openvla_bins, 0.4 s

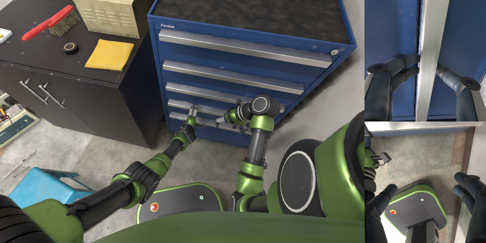R 215 29 802, 1 40 92, 98 17 -9, 94, tips 0 -56 146, 12 55 147, -12 55 147. L 73 -79 1011, 24 -82 52, -2 53 85, 15, tips 0 16 144, 12 -16 144, -12 -16 144. Base. Camera 979, 0 -46 -89

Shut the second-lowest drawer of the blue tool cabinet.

128 128 128 128 128 128 190 128 128 128 128 128 128 128 128 128 125 137 122 128 128 128 104 128 145 129 128 114 130 128 114 130 128 128 128
